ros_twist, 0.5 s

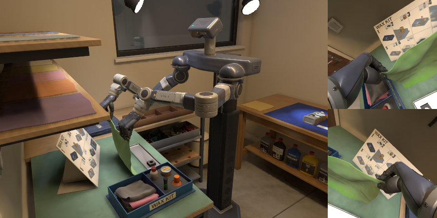R 589 -218 1064, -1 14 -99, 100 1 0, 0, tips 16 38 125, 25 49 125, 5 48 126, -10 43 56, -22 41 51. L 579 18 1047, 0 -9 -100, -100 7 0, 0, tips 14 -39 125, 24 -49 125, 4 -47 126, -10 -43 56, -22 -42 51. Base. Camera 955 988 1576, -49 -80 -35, -85 53 -3

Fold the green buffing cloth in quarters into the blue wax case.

right_twist: {linear: {x: -0.042, y: -0.002, z: 0.051}, angular: {x: 0.00, y: 0.00, z: 0.00}}
right_gripper: {position: 0.001}
right_thumb: {thumb_x: 0.000, thumb_y: 0.000, thumb_z: 0.000}
right_index: {index_x: 0.000, index_y: 0.000, index_z: 0.000}
right_middle: {middle_x: 0.000, middle_y: 0.000, middle_z: 0.000}
right_ring: {ring_x: 0.000, ring_y: 0.000, ring_z: 0.000}
right_little: {little_x: 0.000, little_y: 0.000, little_z: 0.000}
left_twist: {linear: {x: -0.023, y: 0.004, z: 0.061}, angular: {x: 0.00, y: 0.00, z: 0.00}}
left_gripper: {position: 0.000}
left_thumb: {thumb_x: 0.000, thumb_y: 0.000, thumb_z: 0.000}
left_index: {index_x: 0.000, index_y: 0.000, index_z: 0.000}
left_middle: {middle_x: 0.000, middle_y: 0.000, middle_z: 0.000}
left_ring: {ring_x: 0.000, ring_y: 0.000, ring_z: 0.000}
left_little: {little_x: 0.000, little_y: 0.000, little_z: 0.000}
cmd_vel: {linear: {x: 0.000, y: 0.000}, angular: {z: 0.000}}
